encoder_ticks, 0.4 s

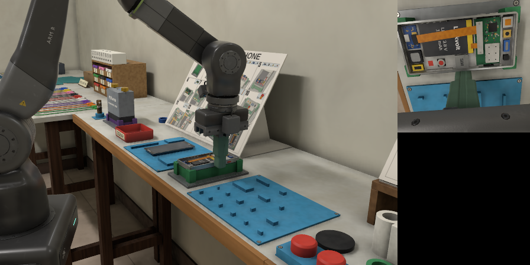R joints -10 31 94 3 55 -105, 504 18 41, -1 4 -100, 92 39 0, 0. Torso joints 345. Camera 340 -779 333, 14 95 -27, 99 -14 0
1937,2400,3123,2077,2674,856,0,345

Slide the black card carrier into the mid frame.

1950,2405,3115,2088,2682,837,0,345
